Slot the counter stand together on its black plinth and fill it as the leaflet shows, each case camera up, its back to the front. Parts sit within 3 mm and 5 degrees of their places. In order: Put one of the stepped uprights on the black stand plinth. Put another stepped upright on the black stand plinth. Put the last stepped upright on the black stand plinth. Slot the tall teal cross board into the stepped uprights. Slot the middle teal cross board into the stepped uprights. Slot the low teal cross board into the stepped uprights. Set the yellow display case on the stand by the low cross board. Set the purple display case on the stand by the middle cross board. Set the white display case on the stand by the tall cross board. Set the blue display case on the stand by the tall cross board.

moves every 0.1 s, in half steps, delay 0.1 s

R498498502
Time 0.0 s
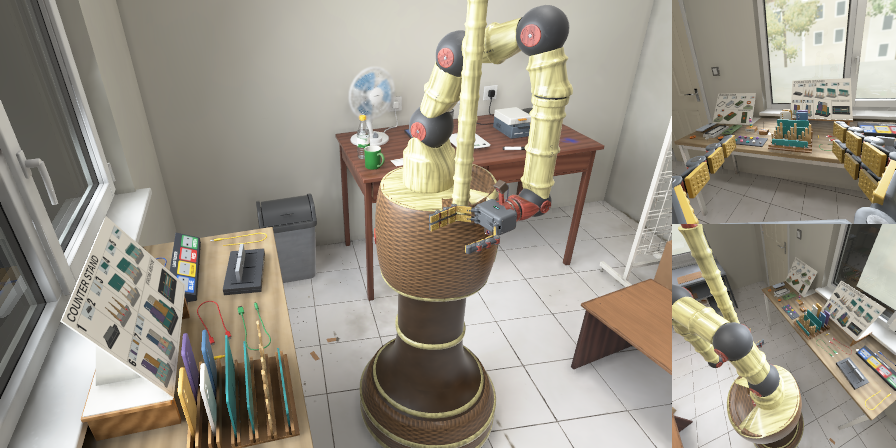C532 R559666497411507455455501589132e611558538

B500501500
B499504500
B498509500
B497514500
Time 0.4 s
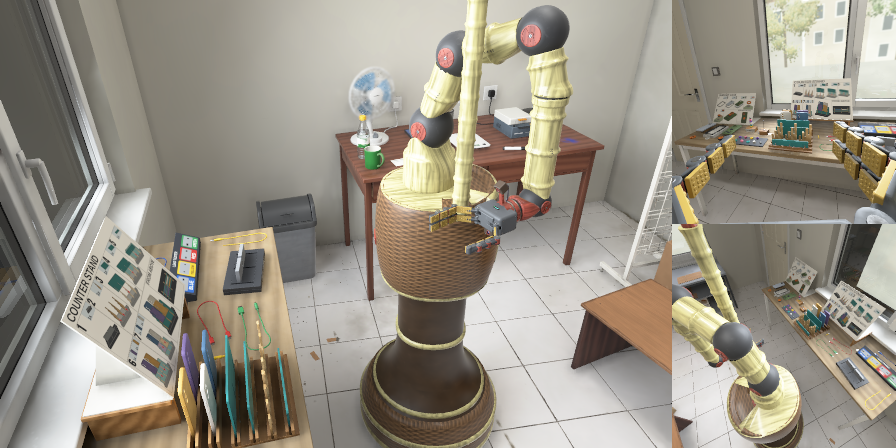C532 R559666495411507455455501589132e612558536

B496519500
B495523500
B494527500
B493530500
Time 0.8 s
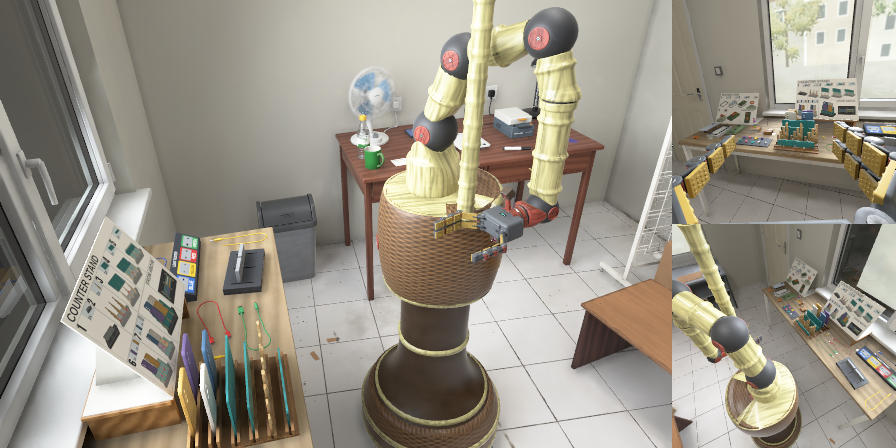C532 R561666485411507455455501589132e613558526

B493534500
B492537500
B491539500
B491541500
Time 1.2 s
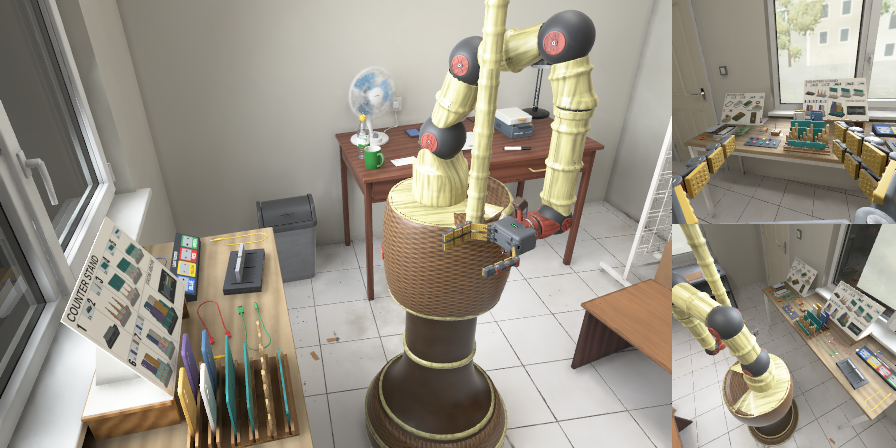C532 R564666470411507455455501589132e617558511

R499496504 B491544500
B490545500
B490545500
B490546501
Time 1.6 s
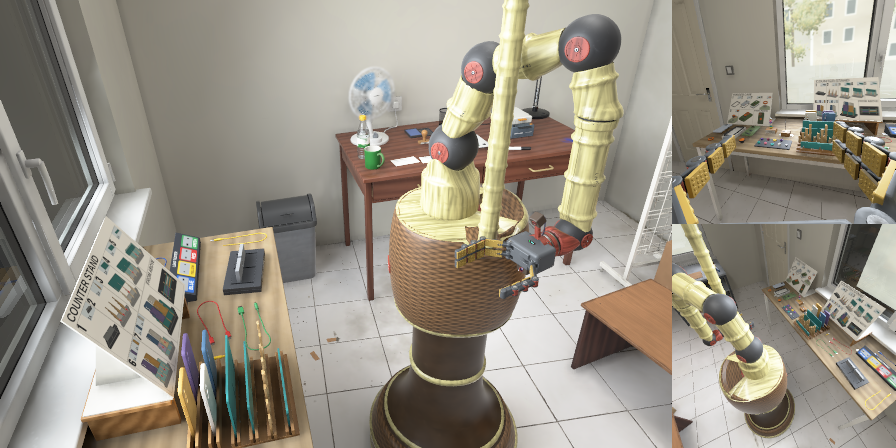C532 R568666451411507455455501589132e620558492

B490546501
B490545500
B491543500
B491542500
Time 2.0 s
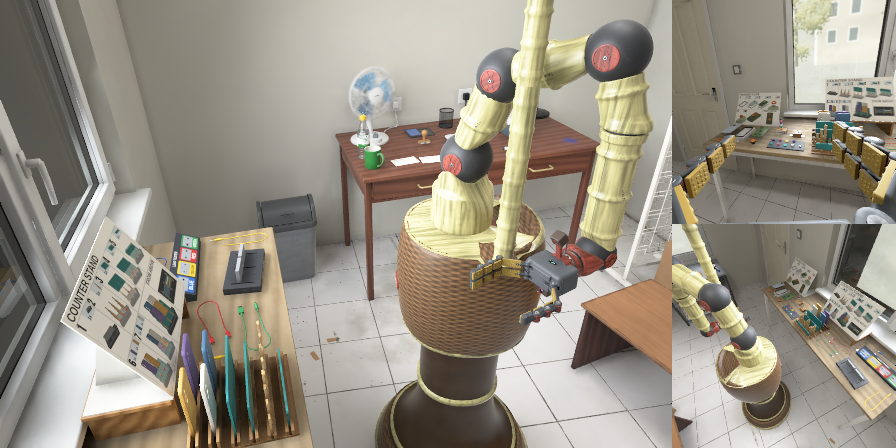C532 R572666432411507455455501589132e624558473

B491540500
B492537500
B493534500
B493530500
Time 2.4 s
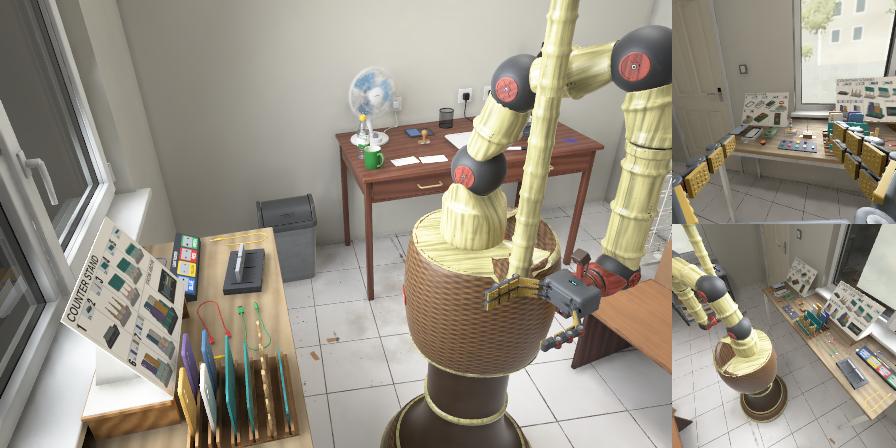C532 R575666416411507455455501589132e628558457

B494527500
B495523500
B496519500
B497514500
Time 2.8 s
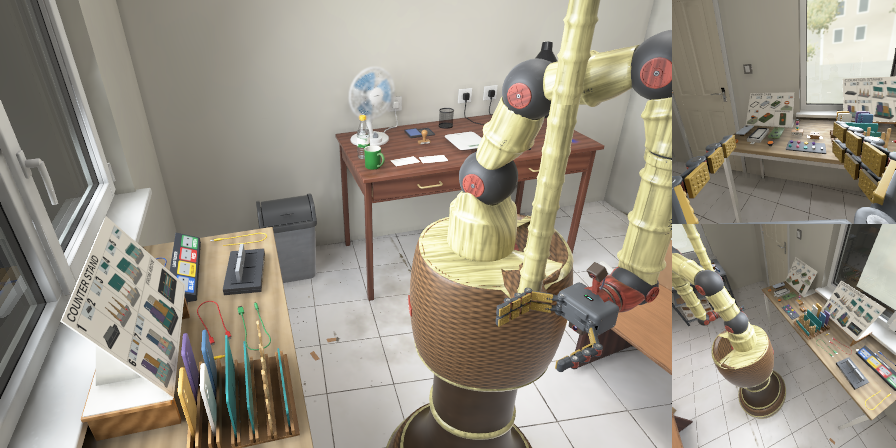C532 R577666405411507455455501589132e630558447

B498510500
hold
hold
hold
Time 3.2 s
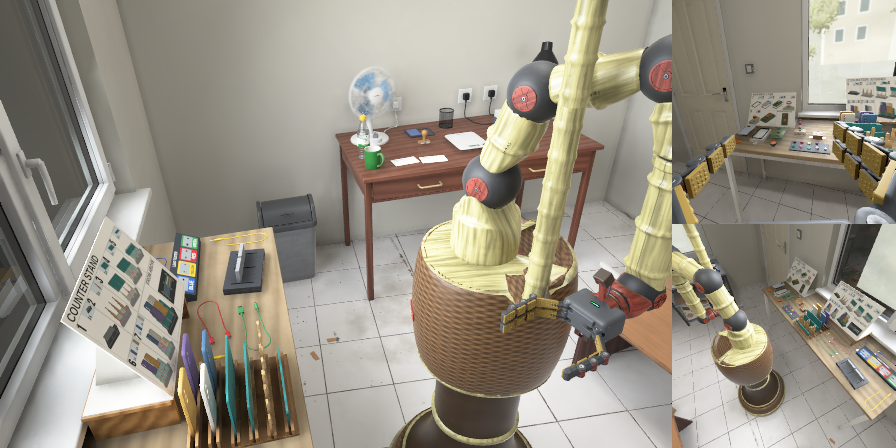C532 R578666403411507455455501589132e630557444

hold
hold
hold
hold
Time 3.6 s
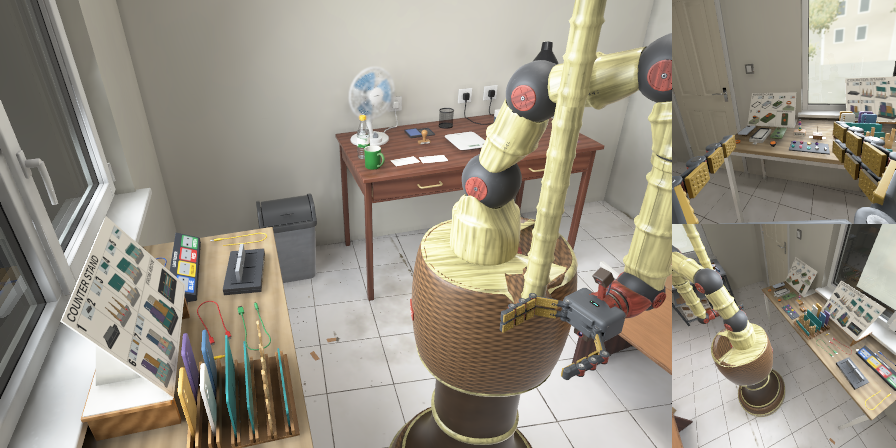C532 R578666403411507455455501589132e630558444

hold
R502496502500500498460
R524490500499502492460
R553480498497506483460
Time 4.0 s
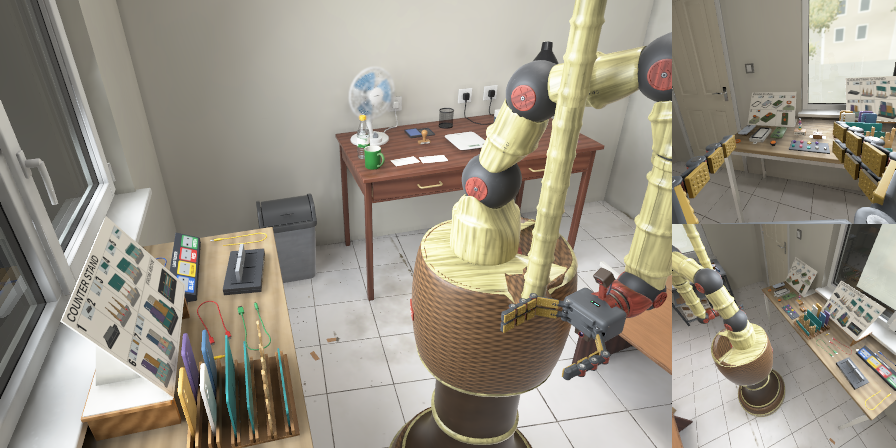C532 R580665403411509455455502589132e630556446

R580472496496508477500
R596466499495508471500
R603462503496510467500
R602458509498512465460
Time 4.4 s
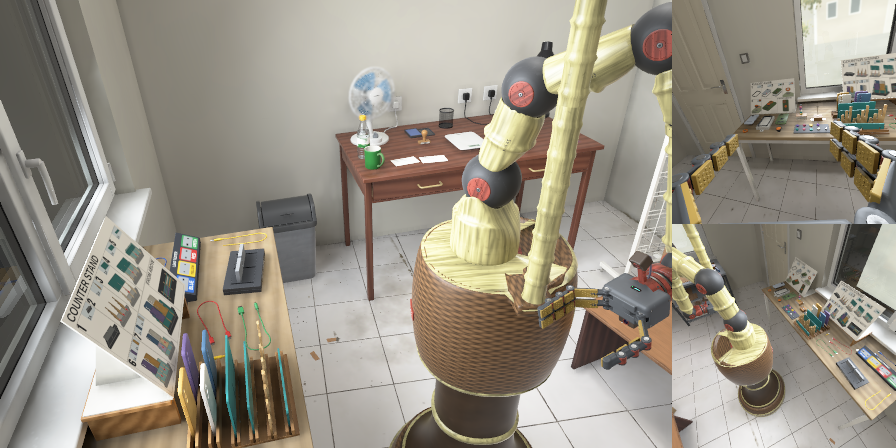C532 R600658403412526460462513592119e629545457

R601456514500512465460
R598452522500512465460
R591448535501514464460
R585446546503514462460
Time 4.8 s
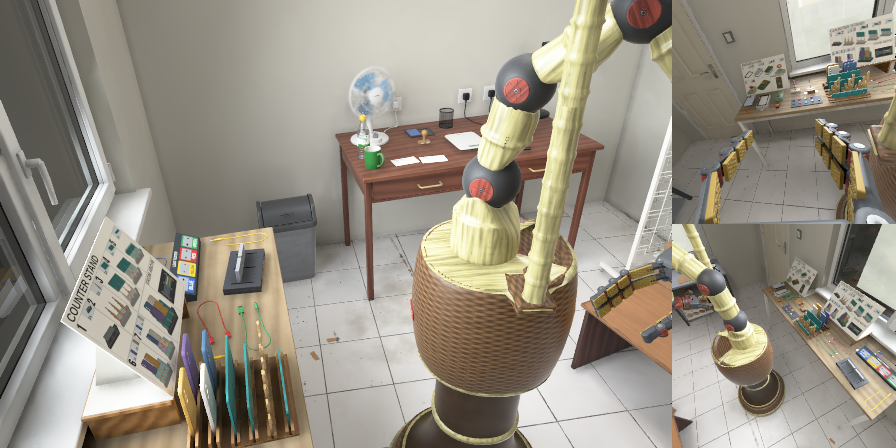C532 R621649407418547468475521595083e623535467

R575446558507514463460
R563446566509516463460
R549446576510516465460
R541446585512516466463
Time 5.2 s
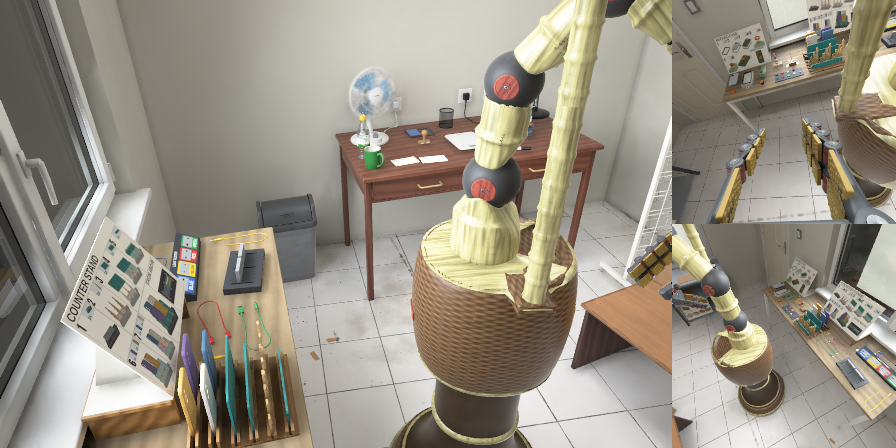C532 R635638421431569478490521597046e612527478

R530446593513516464500
R521444597513516464500
R510440599514516466500
R504440600516516468500
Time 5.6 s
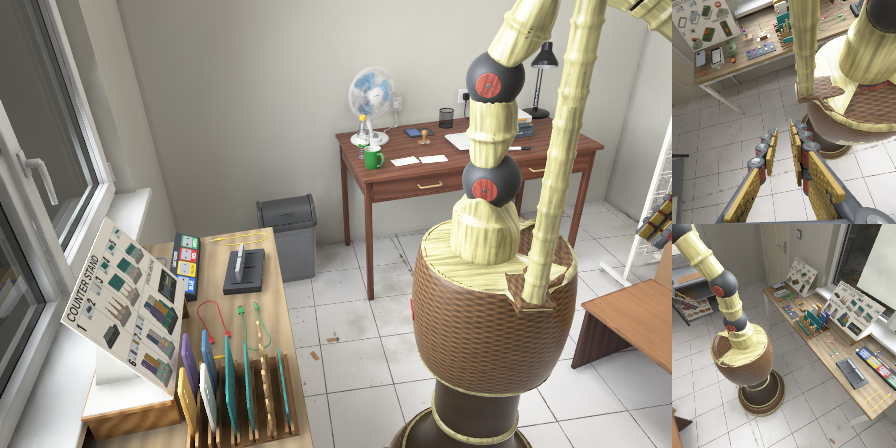C532 R640627441450586491505513599018e593520490

R494438599514516470500
R484438597513516472500
R475436595511516474500
R465434591511516476500
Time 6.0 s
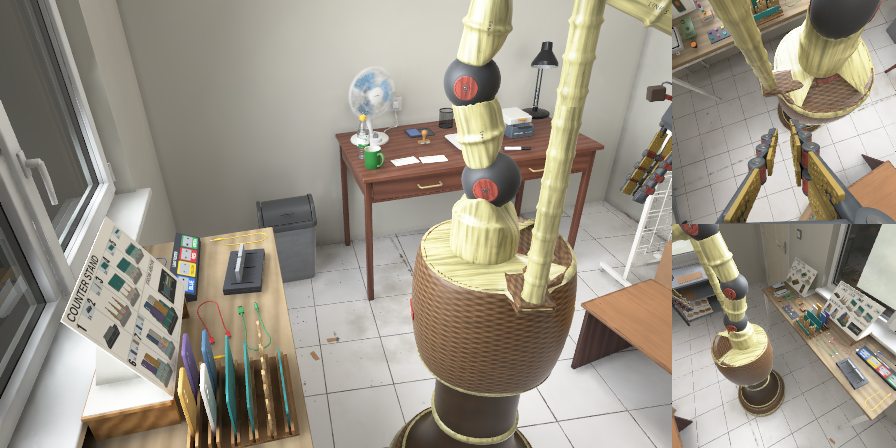C532 R638614461469595502517503599018e569519501

R454432585510516477500
R443434577508516481500
R432436569507518483500
R424440561505518485500
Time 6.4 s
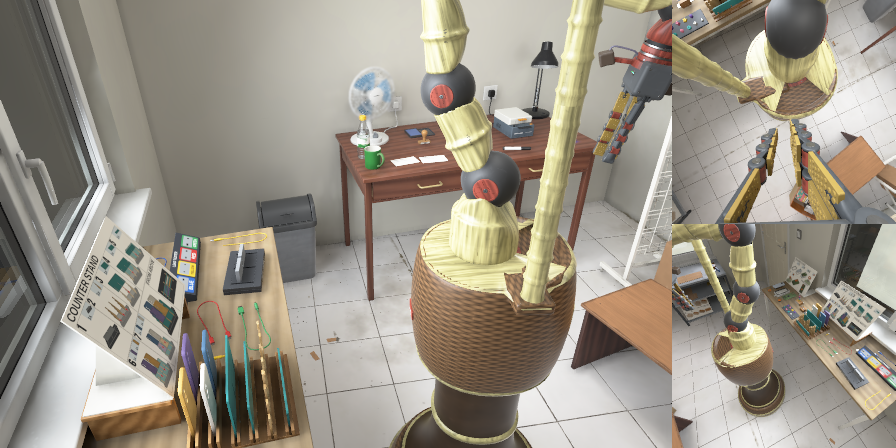C532 R627601477485598509528495596018e543525513

R414444549503520486500
R408450538502522488500
R409458522499524492500
R413466510497524495500
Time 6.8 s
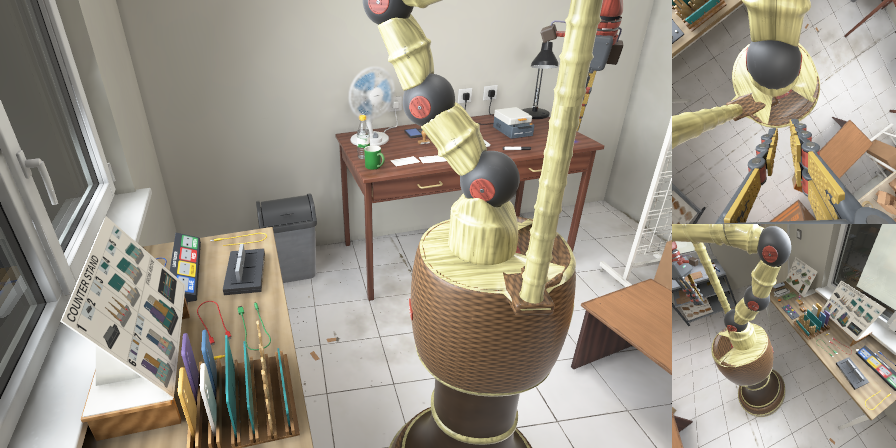C532 R607590485498599511541491591018e523538532

R426474503494522497500
R440482497494520501500
R447486492493518503500
R450486487495518505500
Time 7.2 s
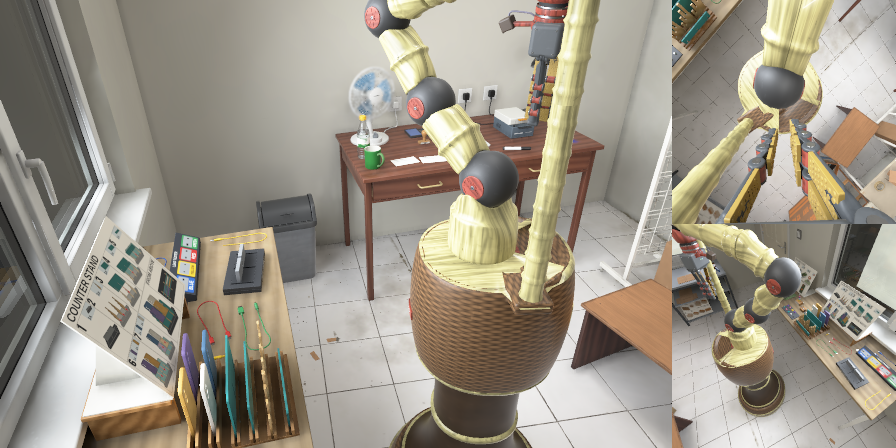C532 R593586485502600507554493584018e533547558

R452488487497520508500
R452490483496520509500
R451492481498520510500
R449496478500520510500
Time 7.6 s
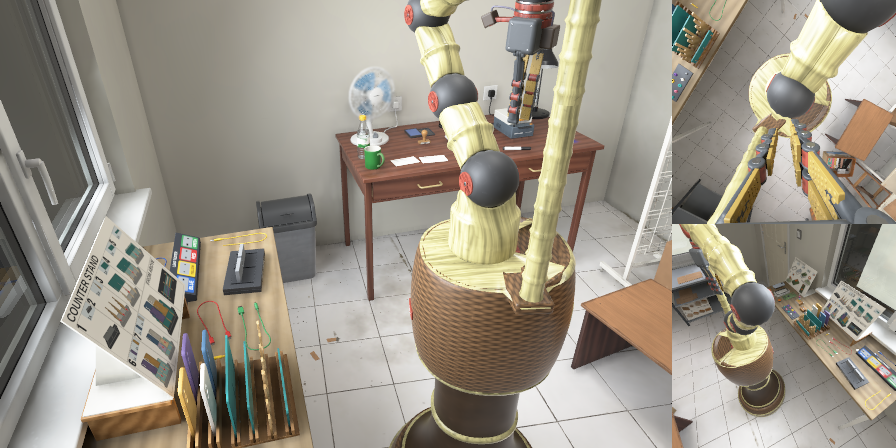C532 R582584482499600505565497576018e562549574

R449498478504520511500
R443502475506520511500
R436506470508522512500
R427514466510522512500
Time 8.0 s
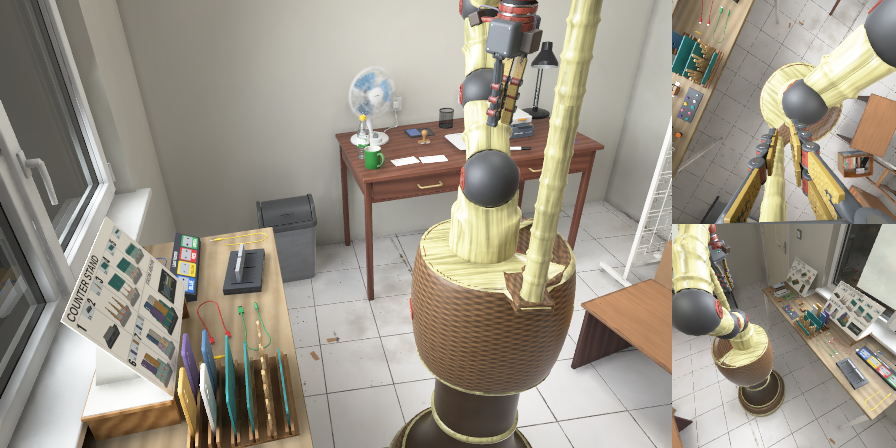C532 R571585478494599509576498565018e593544569

R413522462512522510500
R406534458515520509500
R404544456515518509500
R407552454515516509500
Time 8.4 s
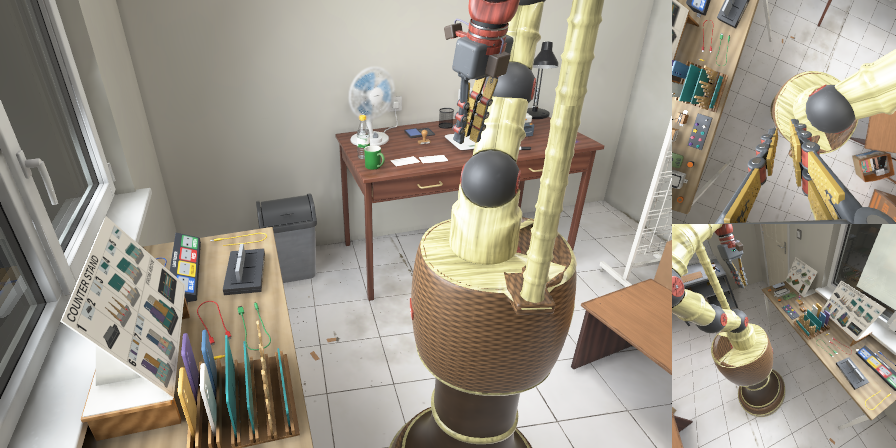C532 R553592469492598520585496553018e606532546

R410558457513514508500
R416564460513512508500
R419568463513510506500
R424570462511510506500
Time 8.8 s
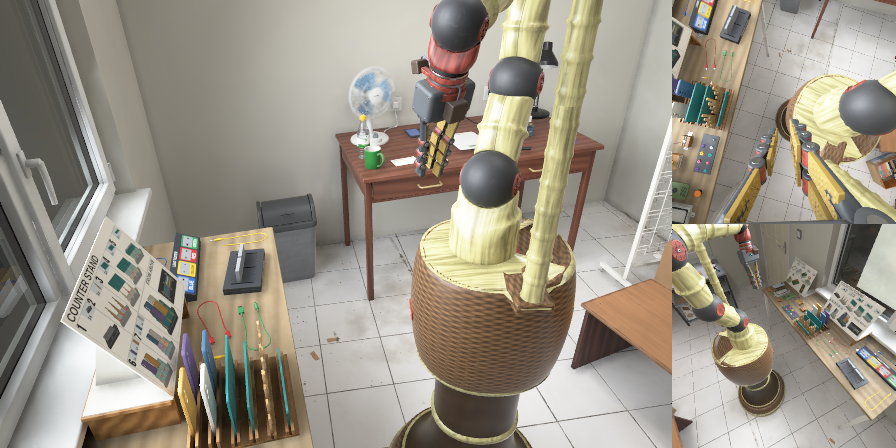C532 R534605460491595531590494544018e597522523

R428574460511508506500
R430576461511506508500
R433578463511506508500
R435580464509506506500
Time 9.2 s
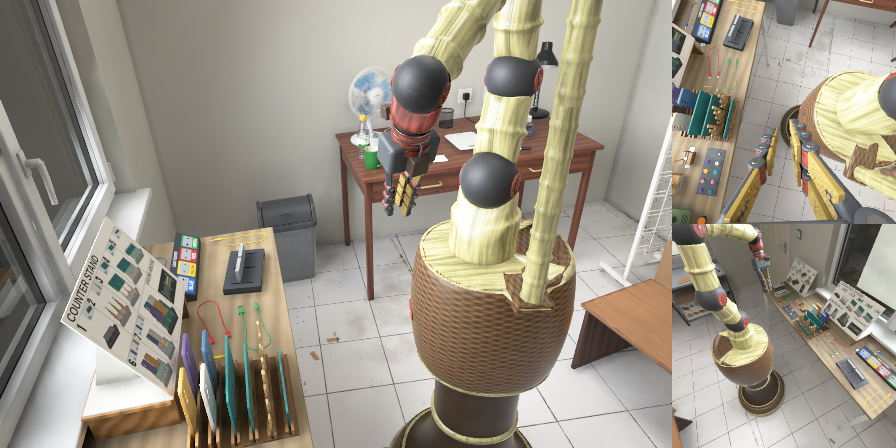C532 R519621450490591540592493538018e583519500

R437582464509506506500
R435582464509504506500
R435582464509504506500
R435582466509504508500
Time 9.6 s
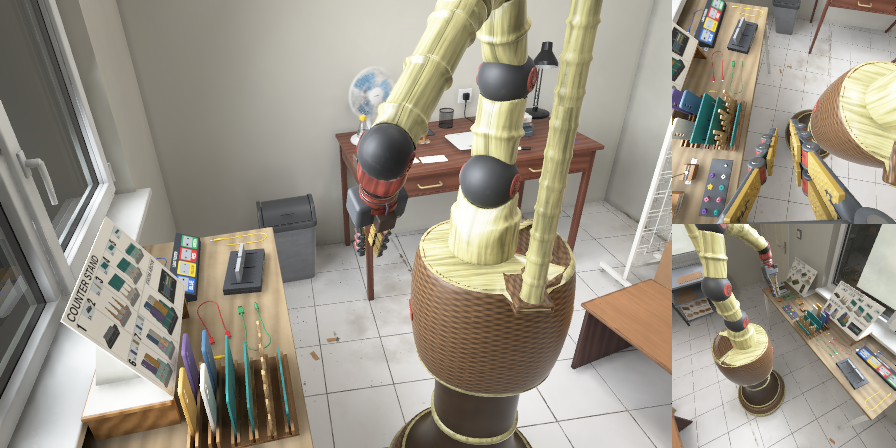C532 R505639442491587548594492533018e566523478

R434582470509504508500
R436584472509504506500
R434584472509504506500
R434584472509504508500
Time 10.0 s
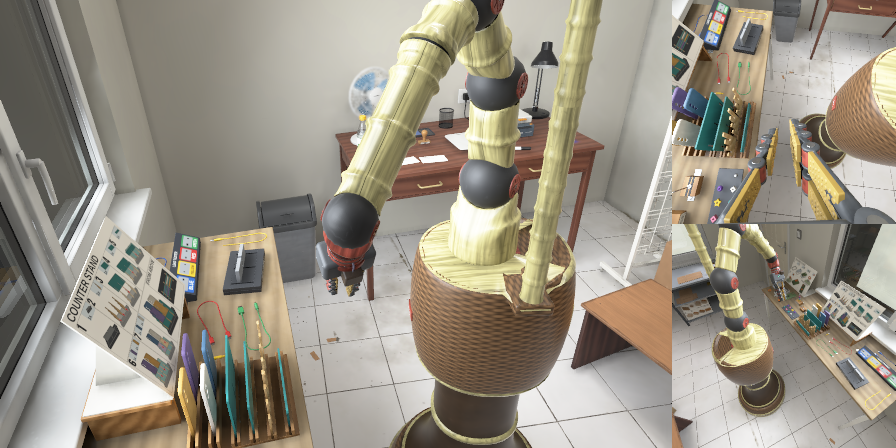C532 R490657435490583555595493529018e549533459

R434584474509504508500
R435584476509502508500
R435586476507502507500
R435586478507502507500
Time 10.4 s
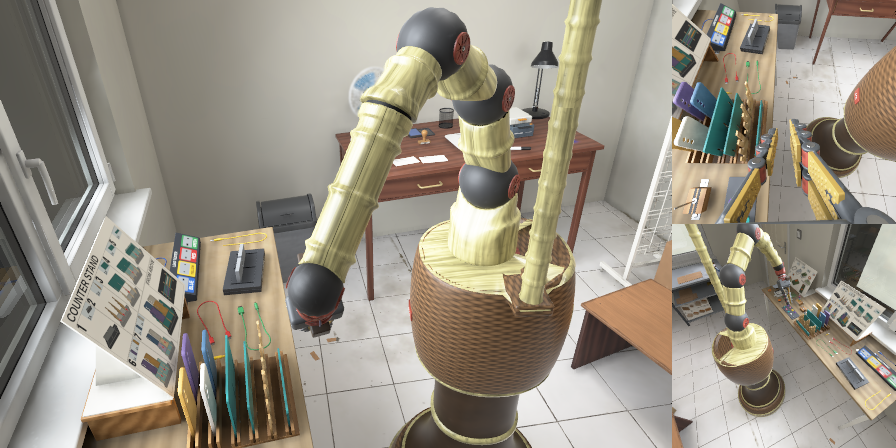C532 R476675428489578561597494525018e533548443

R435588478507502507500
R437588480507502507500
R437588480507502507500
R440584481507502507500
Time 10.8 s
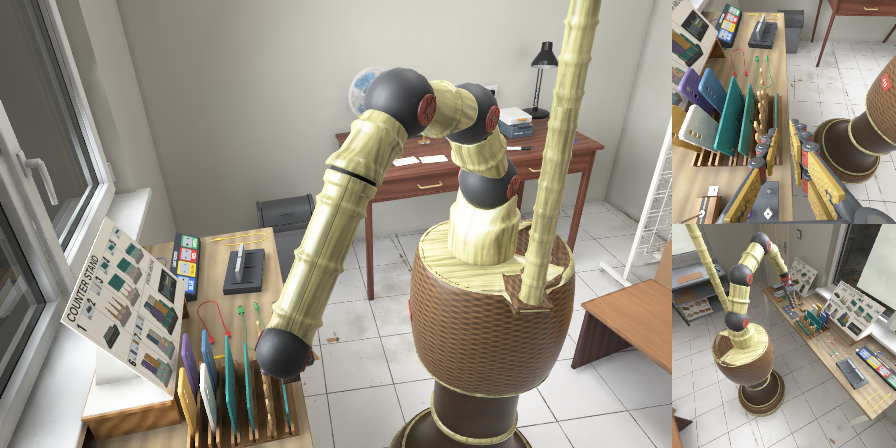C532 R462694423488574566597496522018e520568431

R446574482505500507500
R457558488503500507500
R470542495501500506500
R484526499
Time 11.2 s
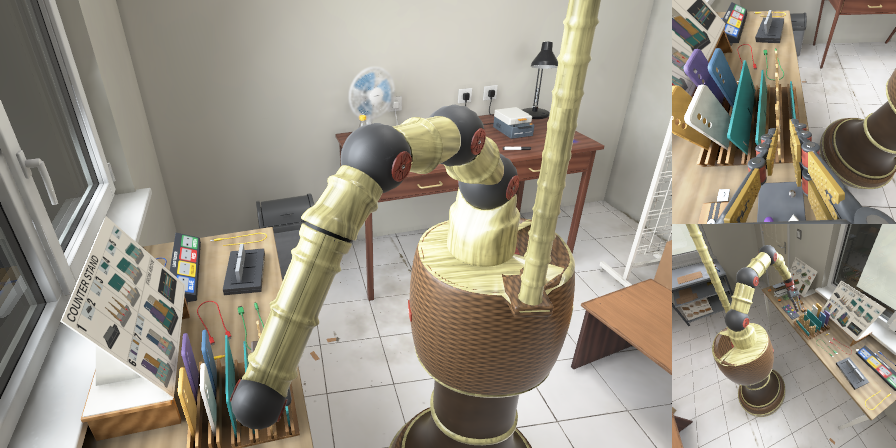C532 R452707419486571569598499521018e513583426

R494508501
R500500502500498502500
hold
hold
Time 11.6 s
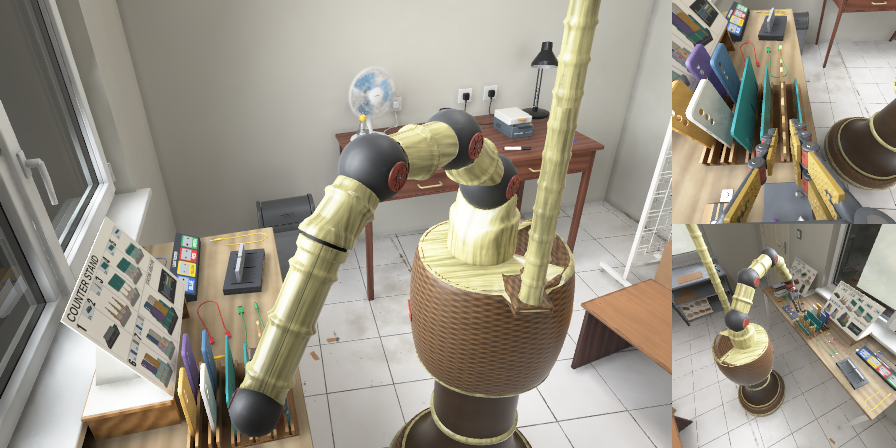C532 R451709419485571569598500522018e512585425

hold
hold
R503492505
hold
hold
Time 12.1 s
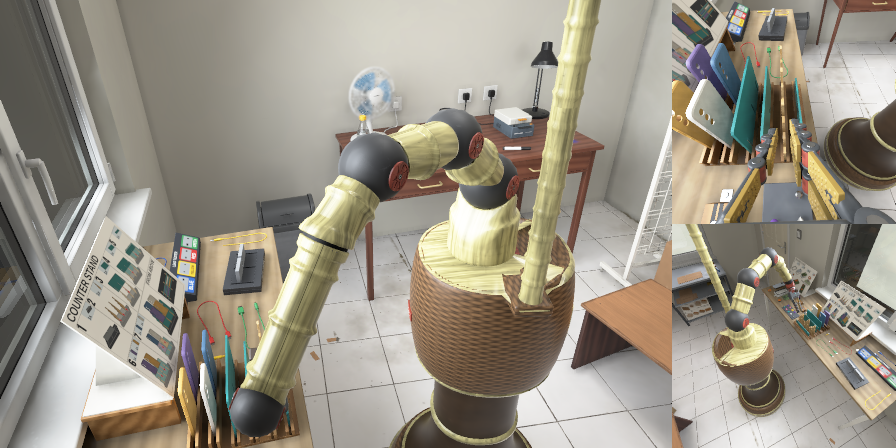C532 R451708419484571569598500522018e513584425

hold
hold
R499512514
R497528528
R497538538
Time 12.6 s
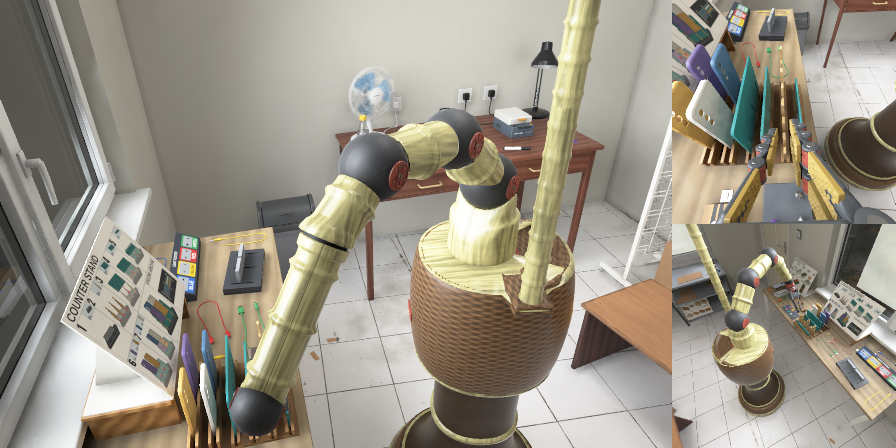C532 R451711421485571569598500522018e511586426

R495536536500500500500
R496532532
R495526526
R499516518
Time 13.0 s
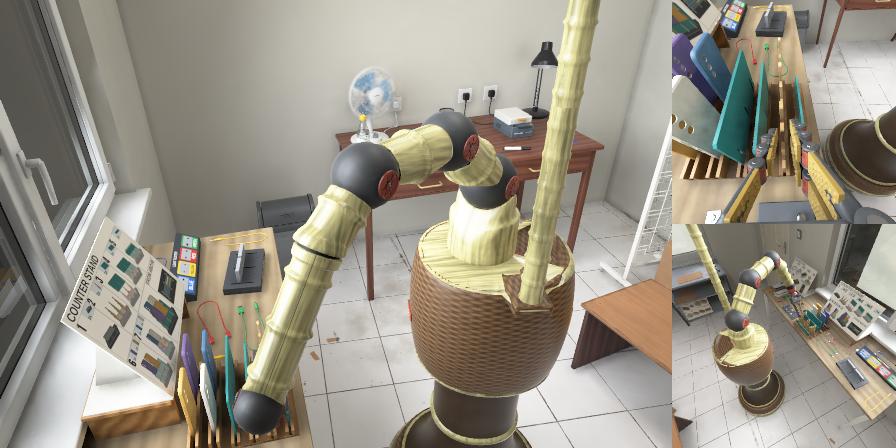C532 R449719428485571569598500521018e508590427

R500508512
hold
hold
R502496502500500500482
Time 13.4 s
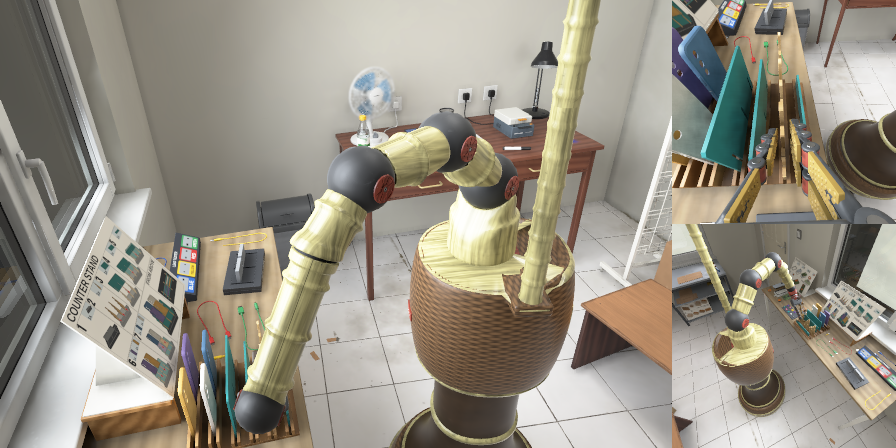C532 R449721430485571569598500521018e508591428

hold
hold
hold
hold
hold
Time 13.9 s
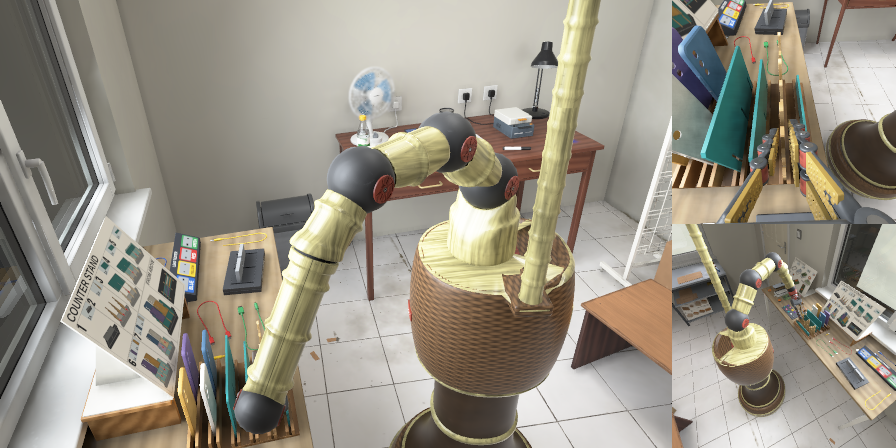C532 R449721430485570569598500521007e507591428

hold
hold
hold
hold
